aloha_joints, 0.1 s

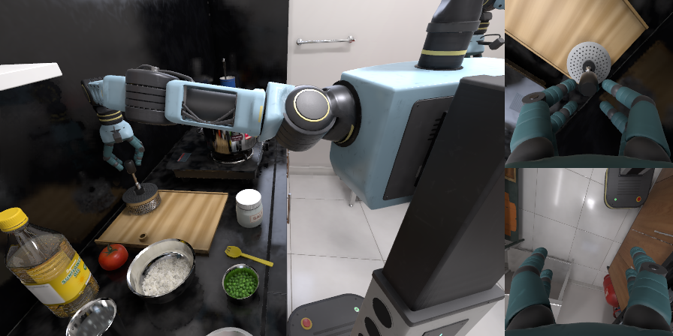R joints 24 126 -10 116 -53 91 105, 332 -401 337, 0 0 -100, 0 100 0, 112, tips 19 -66 131, 19 66 131, -19 66 131, -19 -66 131. L joints -48 107 31 50 -69 83 78, 406 670 179, 0 0 -100, -31 95 0, 35, tips 18 26 131, 19 -25 131, -19 -25 131, -19 25 131. Torso joints 732. Base. Camera -300 404 535, 83 -16 -54, -22 -97 -5
[-0.837, 1.867, 0.534, 0.871, -1.207, 1.454, 1.359, 0.31, 0.018, 0.026, 0.131, 0.019, -0.025, 0.131, -0.019, -0.025, 0.131, -0.019, 0.025, 0.131, 0.423, 2.198, -0.168, 2.022, -0.921, 1.591, 1.839, 1.00, 0.019, -0.066, 0.131, 0.019, 0.066, 0.131, -0.019, 0.066, 0.131, -0.019, -0.066, 0.131, 0.732, 0.000, 0.000, 0.000]

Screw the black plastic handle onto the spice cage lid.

[-0.859, 1.865, 0.549, 0.832, -1.203, 1.460, 1.909, 0.31, 0.018, 0.026, 0.131, 0.019, -0.025, 0.131, -0.019, -0.025, 0.130, -0.019, 0.025, 0.131, 0.423, 2.197, -0.169, 2.023, -0.922, 1.589, 1.839, 1.00, 0.019, -0.066, 0.131, 0.019, 0.066, 0.131, -0.019, 0.066, 0.131, -0.019, -0.066, 0.131, 0.732, 0.000, 0.000, 0.000]
